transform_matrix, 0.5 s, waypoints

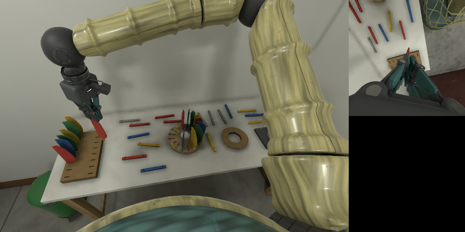R 561 148 339, 5 8 -100, -78 63 2, 2. Base. Camera 128 -21 729, 66 -18 -73, -26 -97 0
matrix: -0.628 -0.777 0.047 0.561 -0.773 0.629 0.084 0.148 -0.095 0.017 -0.995 0.339; gripper: 0.002
base: 0.000 0.000 0.000

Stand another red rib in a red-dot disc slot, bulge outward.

matrix: -0.938 -0.338 0.081 0.542 -0.337 0.941 0.031 -0.044 -0.086 0.002 -0.996 0.340; gripper: 0.000
